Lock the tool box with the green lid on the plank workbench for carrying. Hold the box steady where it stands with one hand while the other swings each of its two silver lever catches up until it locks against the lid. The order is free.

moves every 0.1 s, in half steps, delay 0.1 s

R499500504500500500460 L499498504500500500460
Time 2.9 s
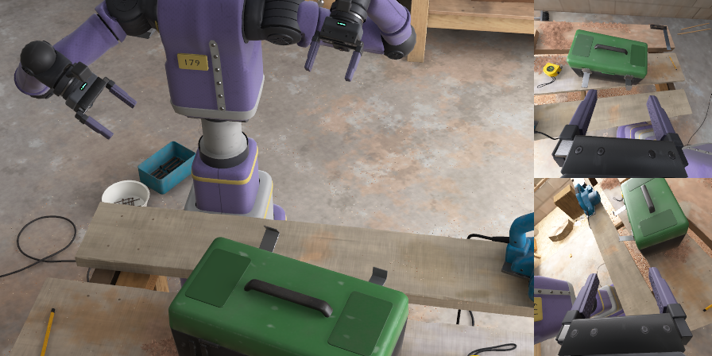C542 R426757574577558472450526417068e375768626 L521744586465558426409496540068e560762643

R502504499500500500460 L505508497500500500460
R508510492498502501460 L511522489500500500460
R520522481497506503460 L521544477501500498460
R532534467496510505460 L529566469501500498461
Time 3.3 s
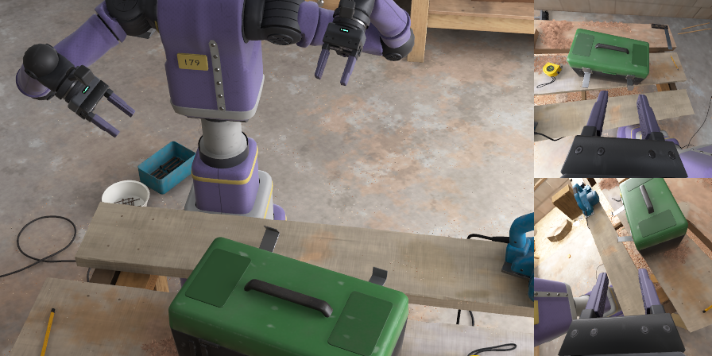C542 R428760572575558470448525418026e376769625 L524749583465558427409496540025e559766646

R538542459496512505500 L530582467501500498500
R541544457496512505500 L525590470
R541546455494512507500 L520594474501500496500
R540548455494512507500 L515594477e484522527
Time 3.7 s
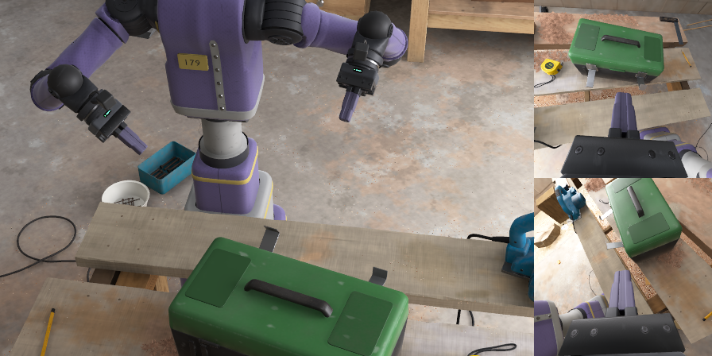C542 R436769563571560463441521422000e381772622 L529766576465559427409496541000e556773651

R540548455495512505500 L518594474501500496500e488514520
R540546455496512505500 L523592471
R540546455496514507500 L525590470502500499500
R541548455494514507500 L525590470503500497500
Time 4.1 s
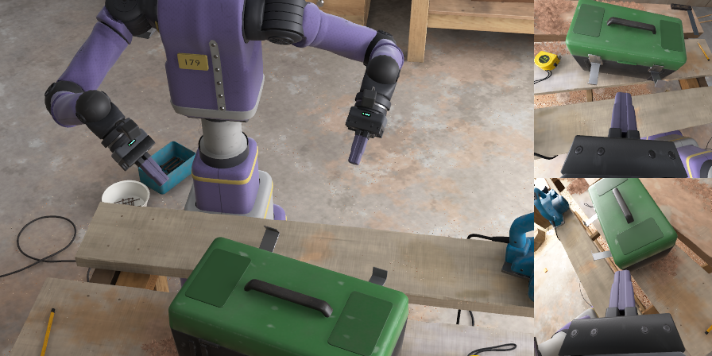C542 R446779552564562456434516426000e388775617 L533787569466560428409497541000e552778656

R541548455494512507500 L526590468
R539546457494512507500 L526590468
R539546457495514505500 L526590468501498496500
R540546455495514505500 L526590468
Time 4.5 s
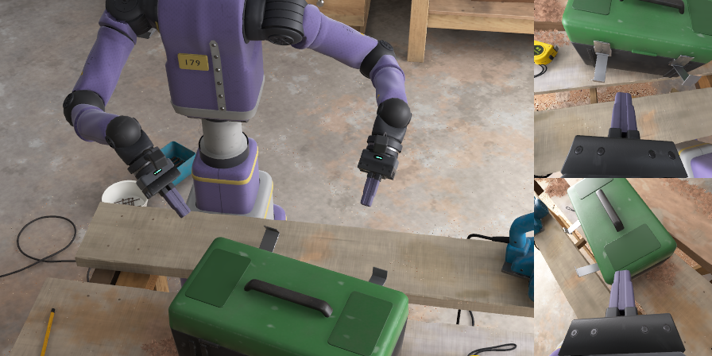C542 R456792540556564447426509433000e401778611 L540810560467562429409498541000e551782650

R540546455496512507500 L526588468501500496500
R540546455496512507500 L526588466
R539544457494512507500 L523588463501500496500
R538542461495512505500 L518584459
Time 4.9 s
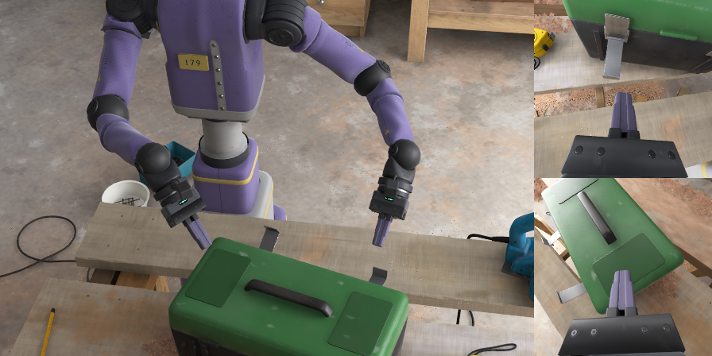C542 R466802530548565441420503439000e415777607 L545830551467563430409499542000e546788638

R529534469495510505500 L507564460501498496500
R518522480497508503500 L496538463
R508510492 L492516477501500498500
R502500501498502501500 L494502492
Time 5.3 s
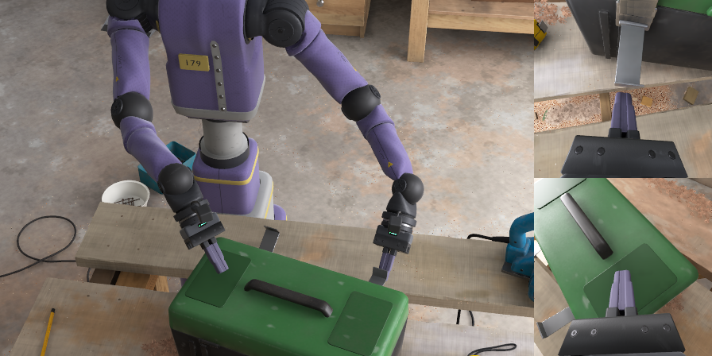C542 R471808524543565437417501444000e424775605 L546840544468564430409500541000e541791628

hold
hold
hold
hold
L497496503
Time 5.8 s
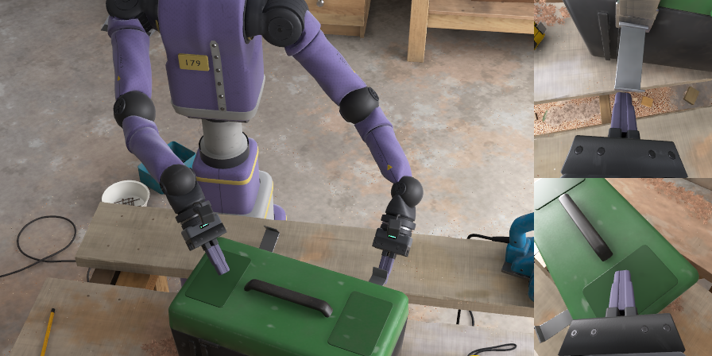C542 R471808524543564436417500444000e425774605 L546841543468564430409500542000e540791625

L496494505
L496494507
hold
hold
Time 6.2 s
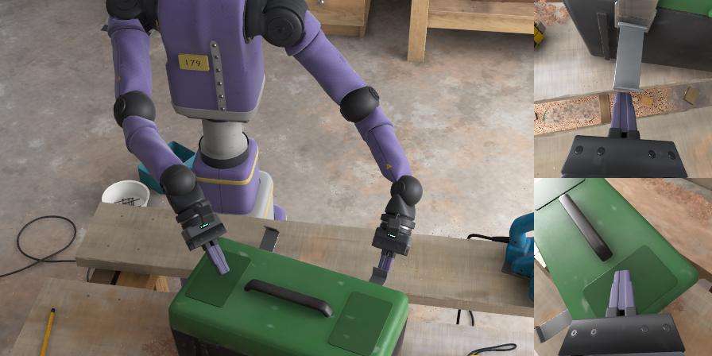C542 R471808524543564436417500444000e425774605 L545840543468564430409500541000e540791626

L497496503
hold
R498504508
R497514510501502498500
R497522510
R495522509500502500500
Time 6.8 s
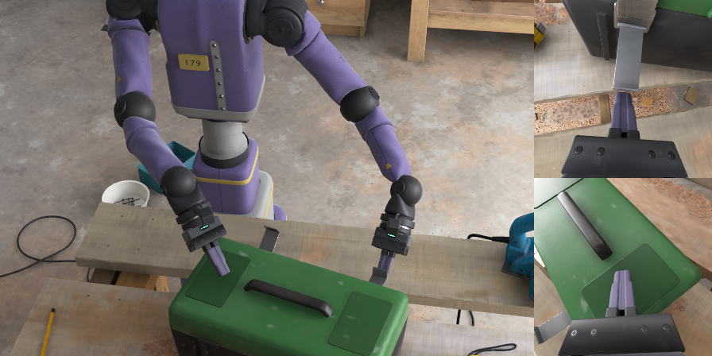C542 R471810524543564436417500445000e425775605 L545840543468564430409500541000e540791626

R496516507500502500500
hold
hold
hold
